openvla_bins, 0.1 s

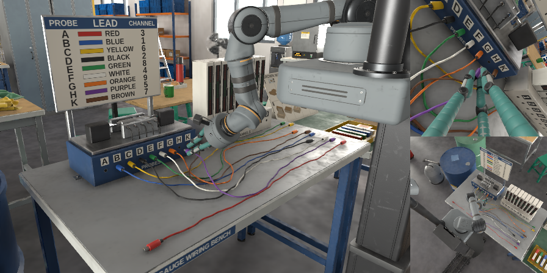R -45 45 1122, -58 37 72, -43 -90 12, 18. Base. Camera 480, 0 -94 -33

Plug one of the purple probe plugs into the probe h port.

125 127 135 128 129 128 0 128 128 128
